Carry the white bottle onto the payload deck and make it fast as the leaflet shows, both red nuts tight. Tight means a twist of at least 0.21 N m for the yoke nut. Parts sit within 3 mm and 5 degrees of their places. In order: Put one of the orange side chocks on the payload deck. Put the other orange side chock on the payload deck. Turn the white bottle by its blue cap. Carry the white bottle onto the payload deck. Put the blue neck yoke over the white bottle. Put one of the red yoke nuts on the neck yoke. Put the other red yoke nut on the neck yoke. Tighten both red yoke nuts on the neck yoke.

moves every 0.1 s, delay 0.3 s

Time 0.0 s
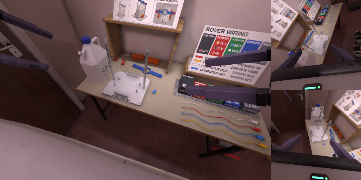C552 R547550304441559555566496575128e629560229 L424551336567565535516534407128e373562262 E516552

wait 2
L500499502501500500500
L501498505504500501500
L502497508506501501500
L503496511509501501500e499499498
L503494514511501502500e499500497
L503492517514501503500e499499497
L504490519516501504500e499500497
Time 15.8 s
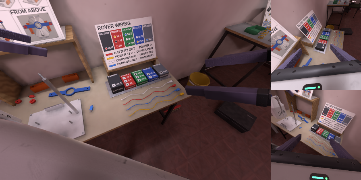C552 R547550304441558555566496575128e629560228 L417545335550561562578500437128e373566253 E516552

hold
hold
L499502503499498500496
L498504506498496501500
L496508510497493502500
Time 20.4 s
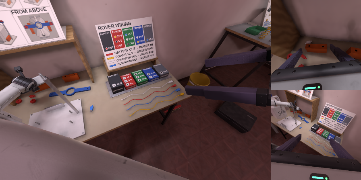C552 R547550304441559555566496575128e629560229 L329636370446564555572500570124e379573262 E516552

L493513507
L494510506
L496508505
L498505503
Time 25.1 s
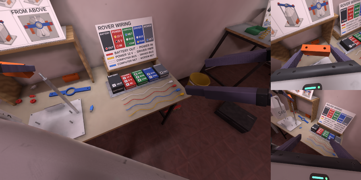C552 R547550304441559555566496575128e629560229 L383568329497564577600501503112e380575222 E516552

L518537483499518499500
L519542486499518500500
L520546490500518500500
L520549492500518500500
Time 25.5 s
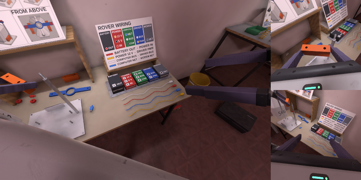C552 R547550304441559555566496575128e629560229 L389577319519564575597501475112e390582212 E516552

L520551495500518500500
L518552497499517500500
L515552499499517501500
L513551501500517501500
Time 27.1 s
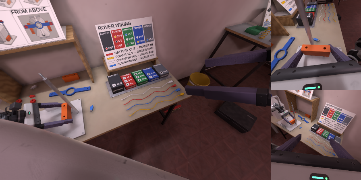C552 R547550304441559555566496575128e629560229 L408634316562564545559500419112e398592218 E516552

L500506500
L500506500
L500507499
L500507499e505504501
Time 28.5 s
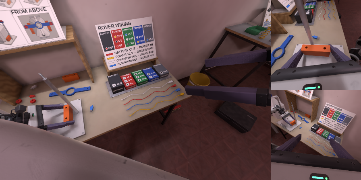C552 R547550304441559555566496575128e629560229 L407639315562565544558500418112e400594219 E516552

L500511500500500500513
L500510500
L500506500
hold
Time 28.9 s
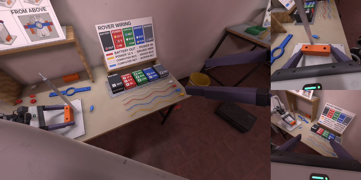C552 R547550304441559555566496575128e629560229 L407642315562564544558500418112e400594219 E516552

L500501500
hold
hold
hold
hold
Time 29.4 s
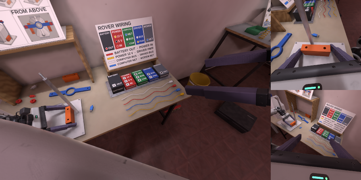C552 R547550304441559555566496575128e629560229 L408644316562564544558500418125e401595219 E516552

L498497499
L496494497
L493488495
L491483494
L490477494499499500500
L489473494498497501503
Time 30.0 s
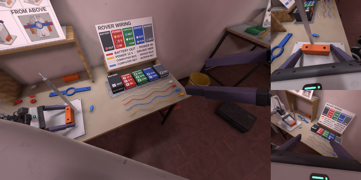C552 R547550304441559555566496575128e629560229 L406642315562565544558500418125e400594219 E516552

L489469497497494503500
L489466500496491505500e494491492
L490463504495489506500e492491495
L490463507494487507500e488489500
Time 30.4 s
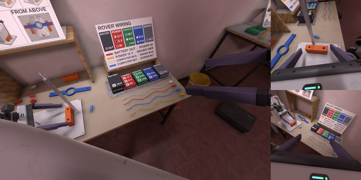C552 R547550304441559555566496575128e629560229 L402632312560566545561500421125e397591216 E516552

L489464509493486507500
L488465510493486506500
L487467512492486505500
L485469513492485504500
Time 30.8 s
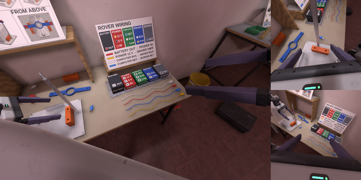C552 R547550304441559555566496575128e629560229 L397616314544576549574500433128e393586213 E516552

L482472516493485504500
L480475518494485504500
L480480522495484503500
L480486525495484502500
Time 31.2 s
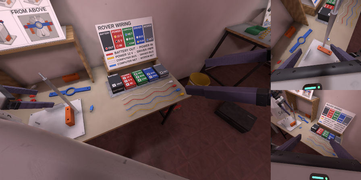C552 R547550304441559555566496575128e629560229 L391601319527584547587500451128e384579220 E516552

L482494529497484501500
L486502532499484501500
L492512534501484500500
L497520536504485500500
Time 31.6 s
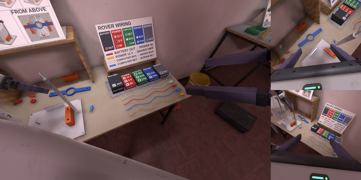C552 R547550304441559555566496575128e629560229 L382594330513589544596500473128e375570232 E516552

L501528536506486500500
L504532535507488500500
L506536534507489500500
L507537533507490501500
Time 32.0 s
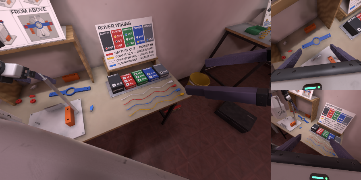C552 R547550304441559555566496575128e629560229 L379600345502588548600500496128e372565241 E516552

L505538532506490501500
L504539532505490500500
L501539532504491500500
L499538532503492500500
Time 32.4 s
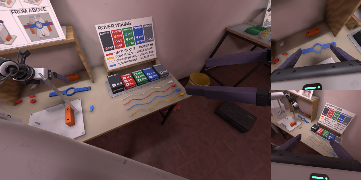C552 R547550304441559555566496575128e629560229 L381615359492583555599501513128e372566248 E516552

L496537533501493500500
L494535534500494500500
L493529533499495499500
L494523528498496499500
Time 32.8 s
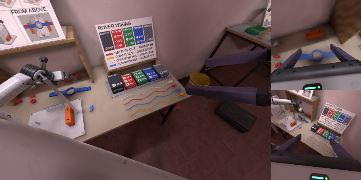C552 R547550304441559555566495575128e629560229 L380632373484581556596500528128e376569260 E516552

L496516520499498499500
L498510513
L500505506500500500500
hold
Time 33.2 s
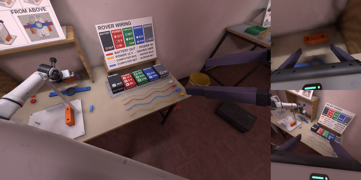C552 R547550304441559555566495575128e629560229 L376643386480583553594500535128e388577275 E516552

hold
hold
L499502505
L497504510
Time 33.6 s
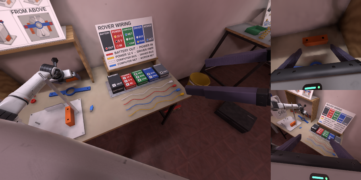C552 R547550304441559555566496575128e629560229 L375645389480583552593500536128e391578279 E516552

L496505516
L495506520500501500500
L494505519
L495504515
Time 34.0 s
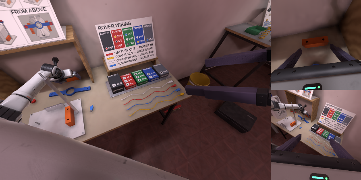C552 R547550304441559555566496575128e629560229 L374646392480583553594500535128e393578281 E516552

L497502510
L498501506
L499501503
hold
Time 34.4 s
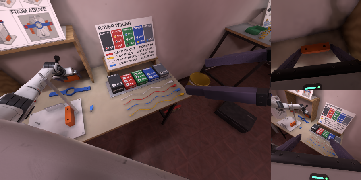C552 R547550304441559555566496575128e629560229 L372648399481583553594500535128e400576291 E516552

hold
L500500500500500500460
L499500500500500500460
L500500500500500500460
hold
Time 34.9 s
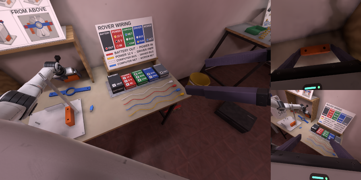C552 R547550304441559555566496575128e629560229 L372648400481583553594500535128e402575293 E516552

L500500500500500500460
L500500500500500500490
L500500500500500500490
L500500500500500500490
hold
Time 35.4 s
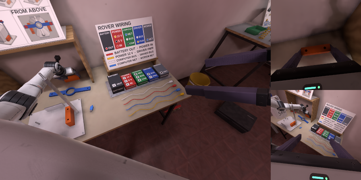C552 R547550304441559555566496575128e629560229 L372648400481583553594500535109e402575293 E516552

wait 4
L500497500
L499493499
L498488495500499500500
L497485489
L493485478500498500500
L490487467500496499500e472502465
L487488458500495499500e469499458
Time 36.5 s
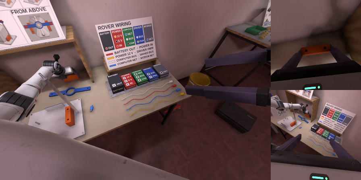C552 R547550304441559555566496575128e629560229 L372645399480583552594500535109e399575291 E516552

L485489452500494500500
L485489450499492500500
L485487450499491500500
L484482452499489500500e479484461
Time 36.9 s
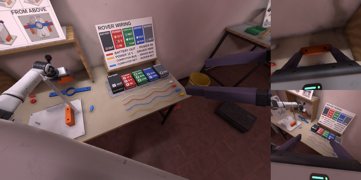C552 R547550304441559555566496575128e629560228 L368640386478583552592500540109e387576276 E516552

L484478455499487499500
L484475459499485500500
L485474464499483500500
L488474471500481500500
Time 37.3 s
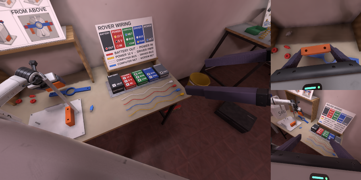C552 R547550304441558555566496575128e629560229 L361633365471583548586500552109e375569258 E516552

L490476477500481501500
L492480483499481501500
L494483488499481500500
L496487492500481500500
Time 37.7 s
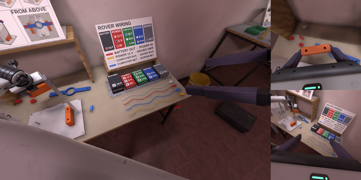C552 R547550304441559555566496575128e629560229 L356622349461583540571499571109e373568247 E516552

L497491495500481500500
L499494497500481500500e496482522
L501496498500482500500e492468523
L501498496500482500500e493468521
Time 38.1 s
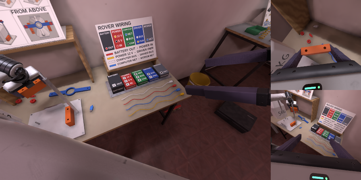C552 R547550304441559555566496575128e629560229 L353614343451583527548500588109e373567251 E516552

L501501494500482499500e497474520
L500504491500482499500e499481516
L500506487500481500500e502493512
L501510483500481500500e503502508
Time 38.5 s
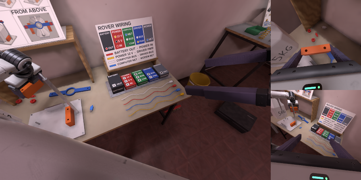C552 R547550304441559555566495575128e629560229 L353613342445583512522500598109e371556261 E516552

L502513480500482500500e502502504
L502516473500483500500e499498499
L504518467500484500500e496494492
L506519462500486499500e495496487
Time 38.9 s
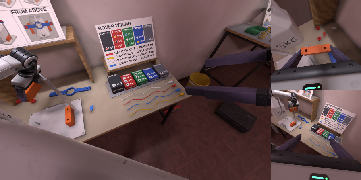C552 R547550304441559555566496575128e629560229 L353616336444583496493500600109e371552267 E516552

L508520458499489499500e494498480
L511520454499492500500
L512519452499494500500
L511516456499496500500
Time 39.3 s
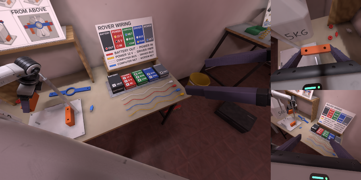C552 R547550304441559555566496575128e629560229 L355624323447583484470499595109e370551264 E516552

L509513463
L507509474
L505506483500499500500
L502503492
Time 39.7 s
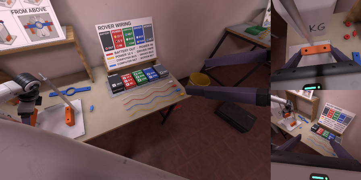C552 R547550304441559555566496575128e629560229 L360632303449583478461500592109e369557249 E516552

hold
hold
L501501500
L501502500499501500500
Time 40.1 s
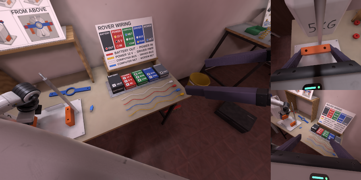C552 R547550304441559555566496575128e629560229 L362635295449583478460500592109e370560242 E516552

L500504500
L500505500
L500506500
L500506501
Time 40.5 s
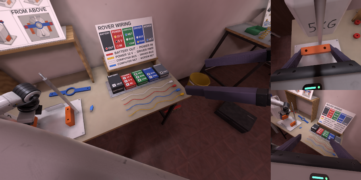C552 R547550304441559555566496575128e629560229 L362635295449583477460500592109e370560243 E516552

L500506500
L500506500
L501505500
L501504500
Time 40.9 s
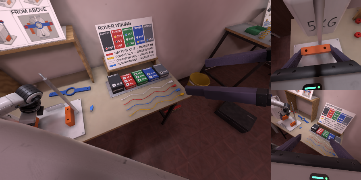C552 R547550304441559555566496575128e629560229 L362638295449583477460501592109e370560243 E516552

hold
L500500500
hold
hold
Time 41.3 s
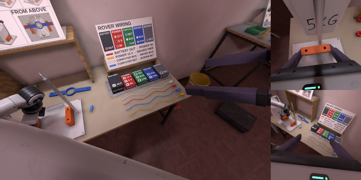C552 R547550304441559555566496575128e629560229 L362640295449583477461501592109e370561244 E516552

L500502500
L500505500
L500508500
L500510500500500500515
L500509500e500500504
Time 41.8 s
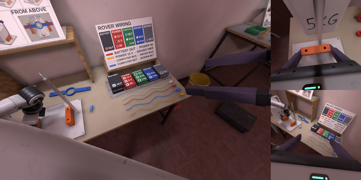C552 R547550304441559555566496575128e629560229 L362641295449583477461501592109e370561244 E516552

L500507500
hold
hold
hold
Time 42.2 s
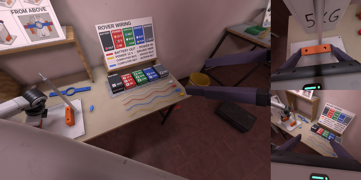C552 R547550304441559555566496575128e629560229 L362645295449583477461501592125e370561245 E516552

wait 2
L501497501
L503493501
L505486502
L507481504
L507476507501501499500
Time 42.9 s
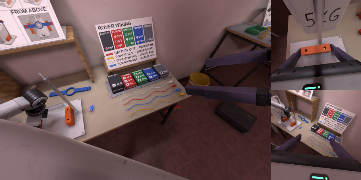C552 R547550304441559555566496575128e629560229 L362645295449583477461501592124e370561245 E516552

L505473511502502498500
L501472517502503495500
L497472524502505492500
L493473530503509490500
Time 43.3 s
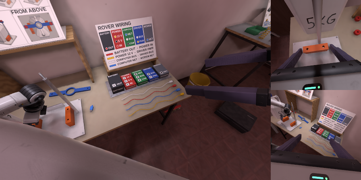C552 R547550304441559555566496575128e629560229 L365637297449583479461500592124e370560245 E516552

L493473533503512490500
L496474533503513491500
L499475533502514493500
L502476530501516494500
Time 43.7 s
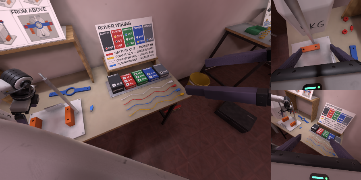C552 R547550304441559555566496575128e629560229 L364624307457589486469500595124e369558245 E516552

L505477527501517496500
L507480524501517497500
L509481523501517498500
L509481520500517499500
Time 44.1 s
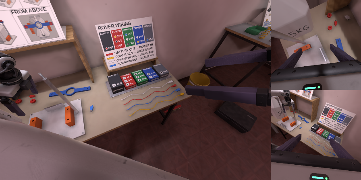C552 R547550304441559555566496575128e629560229 L363613321467594497491500600124e368555250 E516552

L509481518500517500500
L510482516500517500500
L510482515501517500500
L509482513501517501500
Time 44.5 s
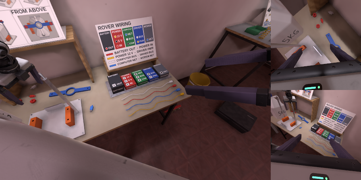C552 R547550304441559555566496575128e629560229 L367605331470595505517500599124e368550255 E516552

L510483511501517501500
L510483509501517502500
L509482508501516502500
L509483507502516502500
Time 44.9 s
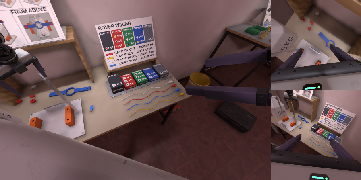C552 R547550304441559555566496575128e629560229 L371597337472595513542500591124e368547258 E516552

L510483506502517502500
L510484504502517502500e499500496
L511484503503517502500
L512485502503517502500
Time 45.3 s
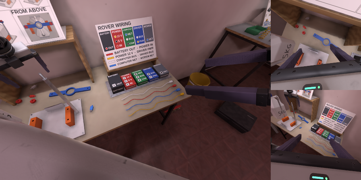C552 R547550304441559555566496575128e629560229 L375589341474594522564500577124e368547258 E516552

L512485502503516502500
L512485502503516502500
L513485501504517502500
L514486500504517502500
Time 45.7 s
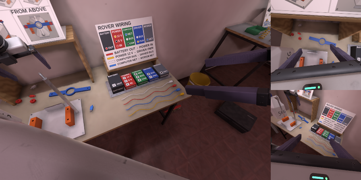C552 R547550304441559555566496575128e629560229 L380582342478592532582499558124e368548257 E516552

L515487499504516501500
L515487499504516501500
L516487498504516501500
L517488497504517500500
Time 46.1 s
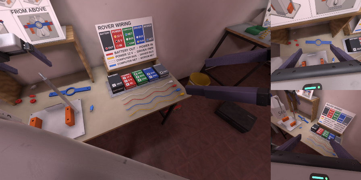C552 R547550304441559555566496575128e629560229 L386575343484589542594500535124e368551255 E516552

L517489496505517500500
L517489495505516500500
L518489494505516500500
L519490493504517499500
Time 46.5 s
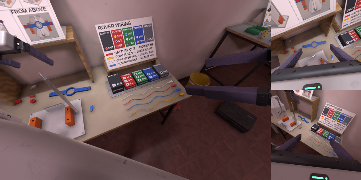C552 R547550304441559555566496575128e629560229 L393569342495586551599500511124e369555253 E516552

L519491493504517499500
L519491492505516499500e503508494
L520492491505516498500e503509493
L520492490505516498500
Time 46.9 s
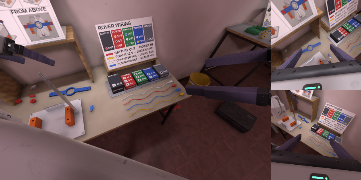C552 R547550304441559555566496575128e629560229 L401565339509582557599500485124e370559251 E516552

L519492489505516498500
L518493490504515497500
L515495491503513497500
L511497493502509498500
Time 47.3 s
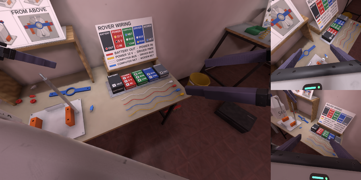C552 R547550304441559555566496575128e629560229 L410561335524577559592500462124e371564249 E516552

L507498496501505499500
L503499498
L501500499500501500500
hold
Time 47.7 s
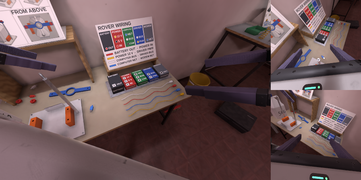C552 R547550304441559555566496575128e629560229 L416559331538573557583500445124e373567248 E516552

hold
hold
B498500494
B494500484
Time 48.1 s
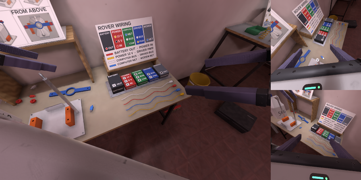C552 R547550304441559555566496575128e629560229 L417558331539573556582500443124e373568248 E516552

L500500500 B490500472
B486500461
R501500499 L501500500 B483501450
B480501442
